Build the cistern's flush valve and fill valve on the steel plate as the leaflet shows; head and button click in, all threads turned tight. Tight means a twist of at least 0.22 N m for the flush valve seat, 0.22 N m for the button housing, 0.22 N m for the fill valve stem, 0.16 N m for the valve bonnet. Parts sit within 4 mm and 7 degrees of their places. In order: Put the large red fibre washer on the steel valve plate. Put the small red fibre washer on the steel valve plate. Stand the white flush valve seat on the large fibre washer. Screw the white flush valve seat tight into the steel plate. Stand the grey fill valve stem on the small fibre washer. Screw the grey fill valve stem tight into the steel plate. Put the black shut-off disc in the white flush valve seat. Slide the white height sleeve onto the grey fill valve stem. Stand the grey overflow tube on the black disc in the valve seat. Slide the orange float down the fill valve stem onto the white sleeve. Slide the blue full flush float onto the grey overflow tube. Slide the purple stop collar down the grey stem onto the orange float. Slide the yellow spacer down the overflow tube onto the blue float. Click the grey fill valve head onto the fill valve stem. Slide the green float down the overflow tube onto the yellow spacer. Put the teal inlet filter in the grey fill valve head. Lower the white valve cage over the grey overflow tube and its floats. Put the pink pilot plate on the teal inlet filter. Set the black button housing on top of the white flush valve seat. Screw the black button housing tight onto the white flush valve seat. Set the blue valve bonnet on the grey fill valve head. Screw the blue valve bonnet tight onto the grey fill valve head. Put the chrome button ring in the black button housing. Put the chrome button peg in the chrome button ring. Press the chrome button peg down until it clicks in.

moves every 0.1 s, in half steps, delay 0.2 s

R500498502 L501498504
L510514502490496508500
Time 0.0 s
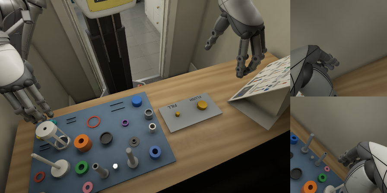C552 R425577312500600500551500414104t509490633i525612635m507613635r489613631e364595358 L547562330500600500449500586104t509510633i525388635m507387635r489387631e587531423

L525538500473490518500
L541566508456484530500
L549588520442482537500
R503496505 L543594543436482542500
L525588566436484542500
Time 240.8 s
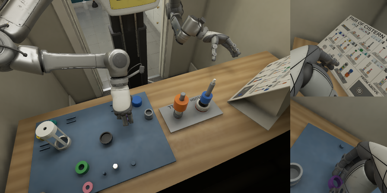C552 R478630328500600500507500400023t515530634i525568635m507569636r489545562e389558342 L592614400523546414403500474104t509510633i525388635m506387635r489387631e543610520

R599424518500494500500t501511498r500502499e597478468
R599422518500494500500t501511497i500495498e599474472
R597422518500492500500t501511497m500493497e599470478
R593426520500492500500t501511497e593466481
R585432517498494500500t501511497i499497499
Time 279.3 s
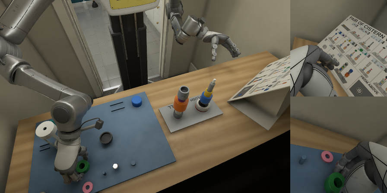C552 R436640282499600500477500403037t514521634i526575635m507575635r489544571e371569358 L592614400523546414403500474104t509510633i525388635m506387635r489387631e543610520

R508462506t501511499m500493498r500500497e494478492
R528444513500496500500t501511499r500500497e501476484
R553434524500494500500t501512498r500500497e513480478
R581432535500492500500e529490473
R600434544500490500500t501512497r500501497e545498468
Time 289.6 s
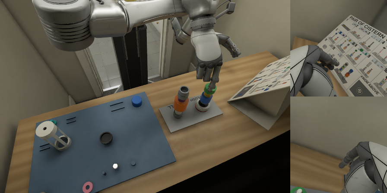C552 R539587334513599500500500400050t511505634i516596636m507547580r489543571e444536331 L592614400523546414403500474104t509510633i525388635m506387635r489387631e544610520

R375536461499530486500t502510500i500491500e380538501
R377542469497532486500t502509500i500490500e382540510
R377548479495534486500t501508500i500489499e387542518
R378554487495536486500t501507500i500493499e393546526
R380558495495536486500t501508500i500494500e397548534
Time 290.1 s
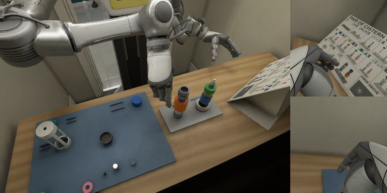C552 R508595323526596494475500403028t514520634i516581636m507547580r489543571e413546332 L592614400523546414403500474104t509510633i525388635m506387635r489387631e544610520

R384562502493536486500t501502500i500496500e404548540
R386566508493538486500t501503500i500496500e412550547
R387568514490540488500
R387564516490540490500t500507499i500494499m500500498r500500499e413576571
R385558516488540490500t500502500i499499500m499500500r500500501e410600599
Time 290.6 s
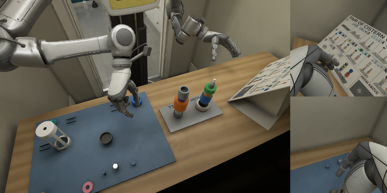C552 R478611322534591478445501417016t515527634i517573635m507547580r489543571e388558343 L592614400523546414403500474104t509510633i525388635m506387635r489387631e544610520

R381552516488540490500t500502500i500498500m500500501r500500501e409606621
R377546517486540489500t500499500i500502500e417598635
R375538517484542491500t500499500i500501500e425584639
R375528517484542493500e436572646
R375518515484542493500e448562648
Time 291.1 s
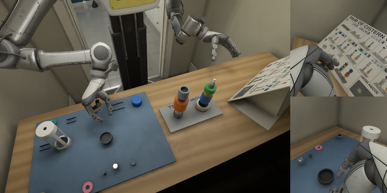C552 R448624325532585458420501440012t515531634i517571635m507547580r489543572e365581373 L592614400523546414403500474104t509510633i525388635m506387635r489387631e544610520

R373510517482542495500e460556651
R373502517482542495500e476552649
R377494515482540497500e494550646
R385492514484538499500e511548635
R397494514486534501500e528546619
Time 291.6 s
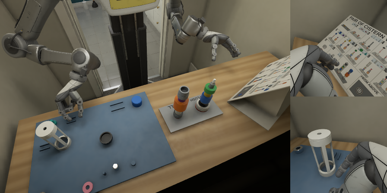C552 R419627328520578440405501469013t515530634i517571635m507547581r489543572e356592403 L592614400523546414403500474104t509510633i525388635m506387635r489387631e544610520

R416502511488528502500e536542597
R438514508490522502500e537536573
R460516504494516500500e530526545
R482510503e517514521
hold
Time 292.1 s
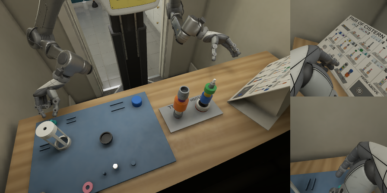C552 R394627330504571430400500494013t515530634i517571635m507547581r489543572e360601431 L592614400523546414403500474104t509510633i525388635m506387635r489387631e544610520

hold
hold
R502498500
hold
R504498498
hold
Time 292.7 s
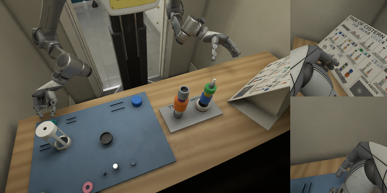C552 R391628330502570429400500498013t515530634i517571635m507547581r489543572e362603433 L592614400523546414403500474104t509510633i525388635m506387635r489387631e544610520

R504498500
hold
hold
R500470502e518514509
R500438502e536528511
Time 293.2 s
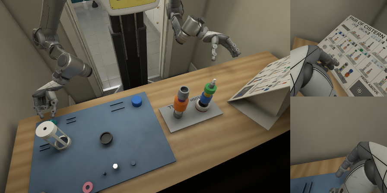C552 R392628330501570429400500498013t515530634i517571635m507547581r489543572e363604433 L592614400523546414403500474104t509510633i525388635m506387635r489387631e544610520

R502418502e540528502
R502416500498500502500e525516483
R500424500e521514477
R500440500e527518479
R500464502e525514487
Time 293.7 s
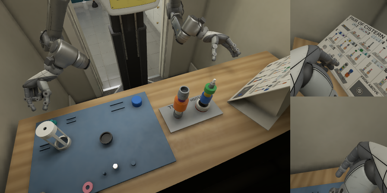C552 R392610330502570429400500497013t515530634i517571635m507547581r489543572e370609431 L592614400523546414403500474104t509510633i525388635m506387635r489387631e544610520

hold
hold
hold
hold
hold
hold
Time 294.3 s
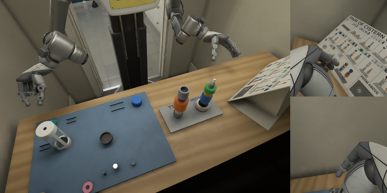C552 R392606330501570428400499498013t515530634i517571635m507547581r489543572e373611430 L592614400523546414403500474104t509510633i525388635m506387635r489387631e544610520

R498500502
hold
hold
hold
R507472484506484500500
R513448462512468500500
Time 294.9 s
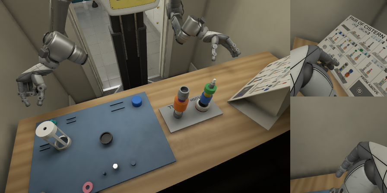C552 R391606330501570428400499498013t515530634i517571635m507547581r489543572e373611430 L592614400523546414403500474104t509510633i525388635m506387635r489387631e544610520

R523434431516456503500e453460408
R532434407518450505500e454450386
R536436397518444507500e456440382
R534442401518442509500e460434394
R527446421518440511500e457430418
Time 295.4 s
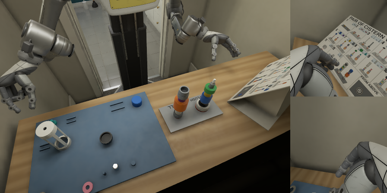C552 R398592312523579444408499461013t515530634i517571635m507547581r489543572e363601408 L592614400523546414403500474104t509510633i525388635m506387635r489387631e544610520

R518452443518440511500e456426442
R507458464516440513500
R501464482511440514500
R494472500509442516500
R489476514509442518500
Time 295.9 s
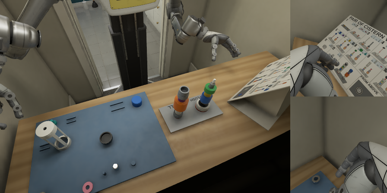C552 R403582299536589473440500420013t515530634i517571635m507547581r489543572e352582394 L592614400523546414403500474104t509510633i525388635m506387635r489387631e544610520

R487480526509440518500
R489484534507440518500
R494488542503442520500
R500492548501442520500
R506496556499440520500
